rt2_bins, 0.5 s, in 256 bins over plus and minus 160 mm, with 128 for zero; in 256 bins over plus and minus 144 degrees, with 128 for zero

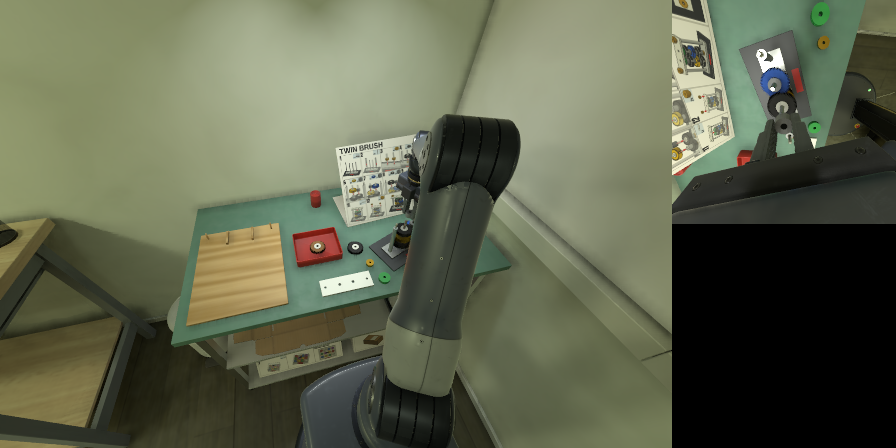R 505 -248 1004, -1 0 -100, -94 -33 1, 23. Base. Head -16 46. Camera 19 131 1543, 67 -19 -72, -28 -96 0

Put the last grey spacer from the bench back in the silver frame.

0 131 129 117 128 128 128 220 128 128 128 128 128
